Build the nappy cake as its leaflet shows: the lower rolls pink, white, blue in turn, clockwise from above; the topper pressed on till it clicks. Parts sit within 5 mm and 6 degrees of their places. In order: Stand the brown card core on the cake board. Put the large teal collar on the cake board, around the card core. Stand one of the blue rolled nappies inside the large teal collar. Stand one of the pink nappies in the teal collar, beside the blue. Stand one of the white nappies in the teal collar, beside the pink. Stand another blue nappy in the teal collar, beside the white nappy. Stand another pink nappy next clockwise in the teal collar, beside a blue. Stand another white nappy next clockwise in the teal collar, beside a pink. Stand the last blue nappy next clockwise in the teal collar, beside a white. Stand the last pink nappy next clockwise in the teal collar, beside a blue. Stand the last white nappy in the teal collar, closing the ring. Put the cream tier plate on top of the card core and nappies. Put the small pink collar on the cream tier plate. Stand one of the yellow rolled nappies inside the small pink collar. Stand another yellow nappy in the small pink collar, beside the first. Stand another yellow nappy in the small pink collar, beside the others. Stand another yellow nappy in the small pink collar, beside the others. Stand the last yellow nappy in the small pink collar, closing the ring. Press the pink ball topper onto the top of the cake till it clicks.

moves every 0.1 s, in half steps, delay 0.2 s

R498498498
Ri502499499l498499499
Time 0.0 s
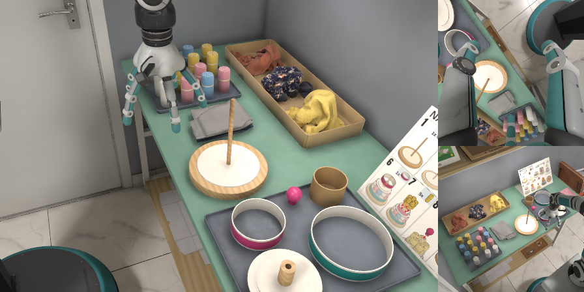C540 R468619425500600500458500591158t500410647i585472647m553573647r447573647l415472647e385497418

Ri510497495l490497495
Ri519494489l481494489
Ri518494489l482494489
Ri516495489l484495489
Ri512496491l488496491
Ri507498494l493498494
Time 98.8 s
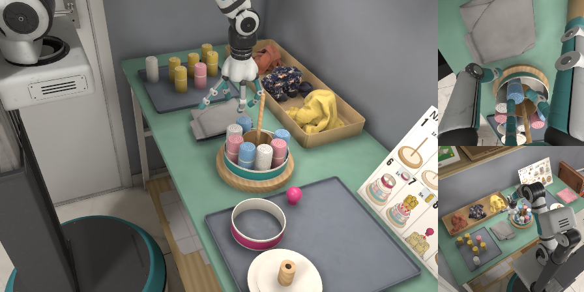C540 R513658491500600500569500428060t500462646i613463629m522531646r478531646l388463630e451516472

R461500593502514502500
R461500593502514502500
R461500593500514500500
R461500593500514500500
R461500593502514500500
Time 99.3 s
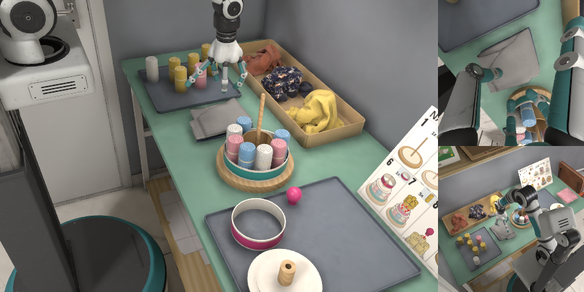C540 R503658517500600500559500419060t500462646i613463629m522531646r478531646l387464629e446517485

R463500591502514500500
R463500593502514500500
R461500593502512500500
R461502593502512500500
R463502591500514500500
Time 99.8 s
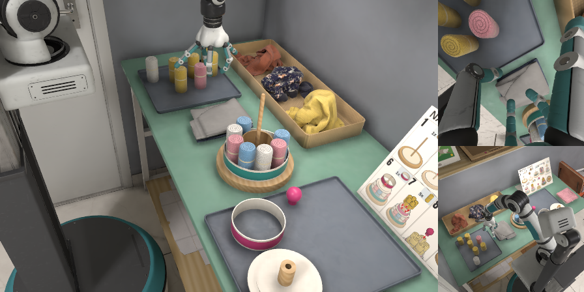C540 R493658543500600500547500412060t500462646i613463629m522531646r478531646l387464629e441519497

R464510585500514502500
R468518578502512502500
R478526553502508500500
R487526529502504500500
R494516509
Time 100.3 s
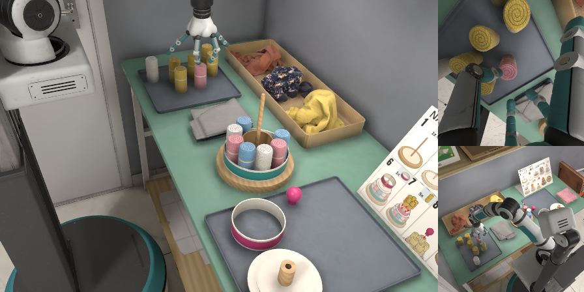C540 R484662567500600499537499407060t500462646i613463629m522531646r478531646l387464629e437527510

hold
hold
hold
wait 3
R499498496
hold
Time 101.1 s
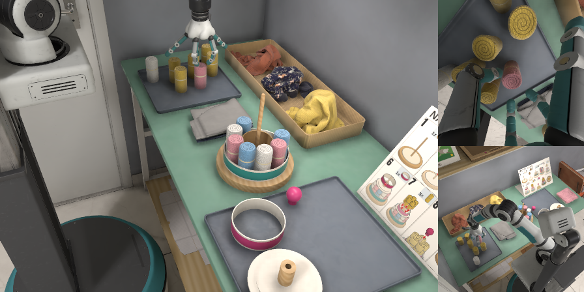C540 R483665569500600500536500407060t500462646i613463629m522531646r478531646l387464629e438530513

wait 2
R501518496t500503500m499498500r502498500
R501538496t500507500m497495500r504495500
R501538496t500510500m495493500r506492500
R500522498t500502500m497496500r503496500
R500508498t500504499i499500501r502497499l502500502
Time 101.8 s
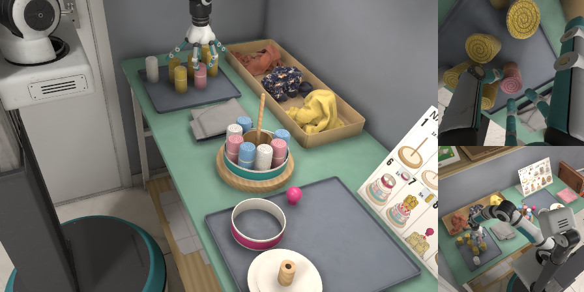C540 R483671569500600500536500407053t500467647i613463629m521528646r480528647l387464629e439533514

Rt500507497i496501504m497496498r503495498l506502505
Ri493502506
R499494496i493502506r503495498l506502505
R500478492t500504499i494502505l506502505
R507458482500502500500i494502505l506502505
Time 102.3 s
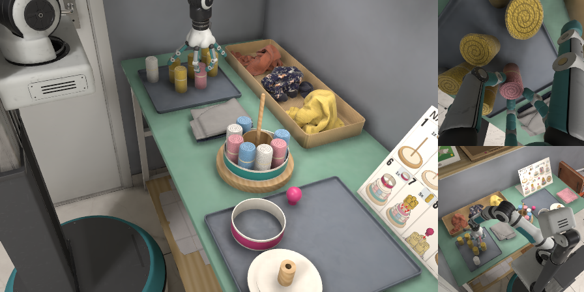C540 R483673569500600500536500407042t500472646i608465634m518524645r483524646l393465634e440535515

R520448457500504500500i494502505l506502504
R533450432500504500500m497497499l506502504
R543456416500504500500t500505498l507502504
R545462409500506500500l507502504
R545464408500506500500
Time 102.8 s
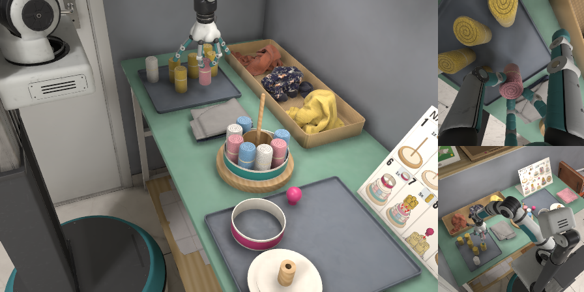C540 R489662558500600500533500406041t500473646i600467640m517524645r483523646l401468640e440527508

R545466408498506500500r504496498l506502503
R547466407498506500500
R547468407500506500500
R547468407500506500500
R547466407498506498500
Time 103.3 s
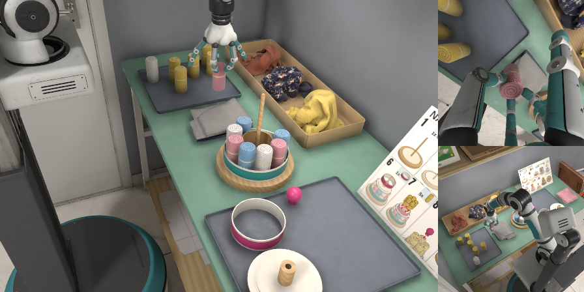C540 R502653534500600500528501404040t500473646i600467640m517523645r484523645l409470644e443518494

R545466408498506498500
R545468408500506500500
R547466409500506500500
R547466409498506500500
R547468407498506500500
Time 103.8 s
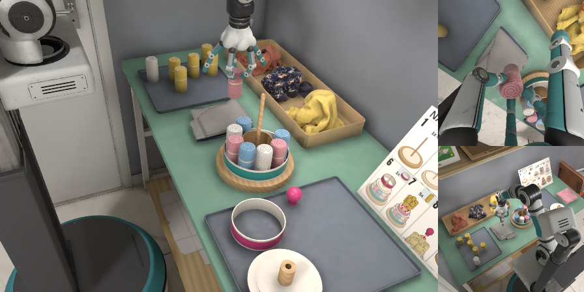C540 R514645509500600501523501403039t500474645i600467640m517523645r484523645l410471644e445513480

R547470407500506500500
R543476410500506498500r503497499l501501501
R541486417498506498500
R531504439498504500500
R519518464500504500500l501500500
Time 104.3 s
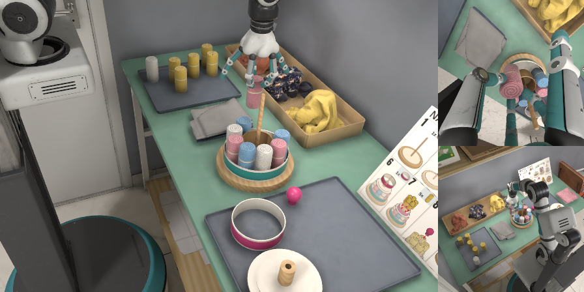C540 R527637484500600500517500401039t500474645i600467640m516523645r484523645l410471645e447512469

R507516482
hold
hold
hold
R498498500
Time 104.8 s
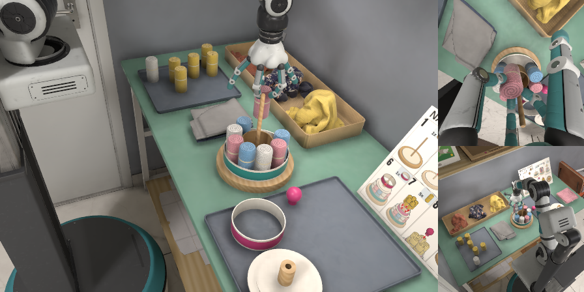C540 R531640477500600500515500401039t500474645i600467640m517523645r484523646l411471645e451515465

hold
R498498500
R496498501
hold
R498498500
hold
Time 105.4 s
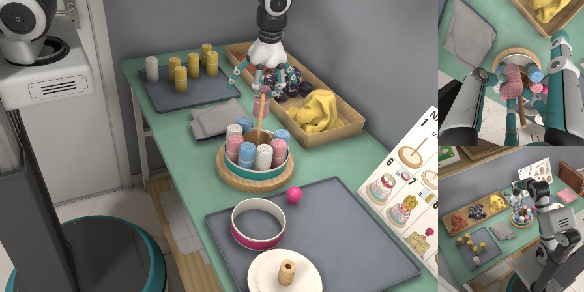C540 R531640478500600500515500401039t500474645i600467640m516523645r484523646l411471645e451515465

hold
R500520500498500502500
R500544500r503496498
R500564500
R498570498
R496570499
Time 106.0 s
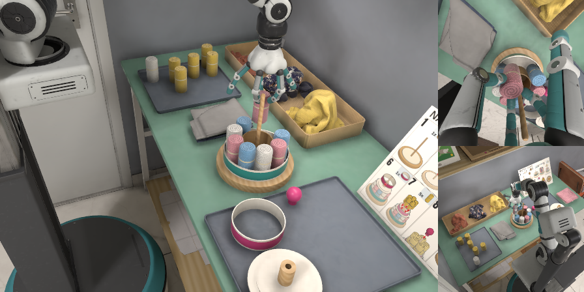C540 R531647478499600499515500401039t500474645i600467640m516523645r484523646l411471645e454518466

R498564498
R498554498
R498542498
R498522498
hold
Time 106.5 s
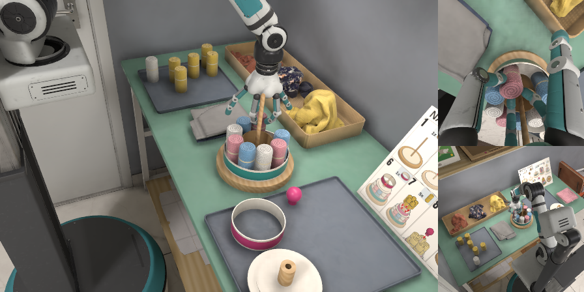C540 R531664478499600499515500401038t500474645i600467640m516523645r484522645l411471645e462527467

hold
hold
hold
Rt500502500m499499500r501498500
R498500498t500499500m500499500r500500501
Rm500501500r500501500
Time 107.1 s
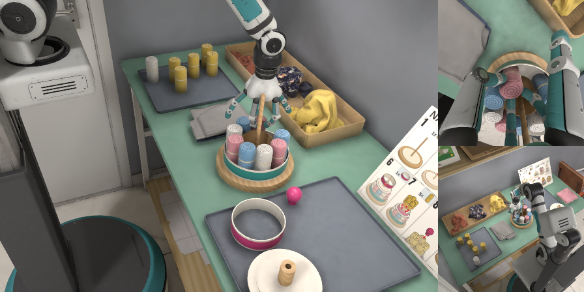C540 R531666478499600499515500401038t500474645i600467640m516523645r484522645l411471645e463529467

Rm501501500
Rt500499500r499501499
Rt500499500m501502500r499501500
Rt500494500i501500499m503504500r497504500l498499499
R500494500t500491500i507498495m505506500r495506500l488496494
R498476500t500492501i508498494m504506501l487496492
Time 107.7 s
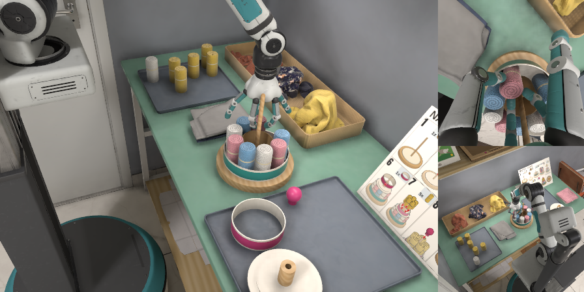C540 R531666478499600499515500401043t500471646i600467640m518525646r483524646l411471645e463529467

R491458506i508497493m502503501r497504501l487496492
R469456531i505498496l488496491
R446466556t500499500m500501500l490497492
R430482571i504499496l492497493
R427492574500502500500i504499497
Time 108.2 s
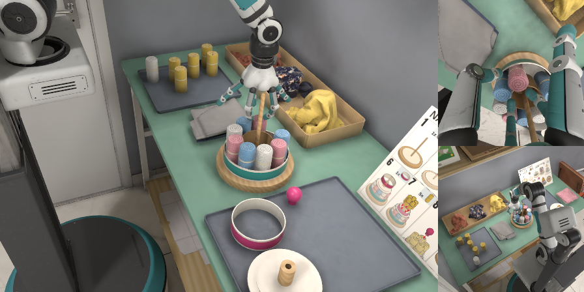C540 R526659483499600499515500401059t500463647i606465635m522530646r478530647l394466635e459524468

R427498576i504499497l497499497
R427500576i506498495
R427500574i504499496
R427498574500502502500i503499497
R427498574
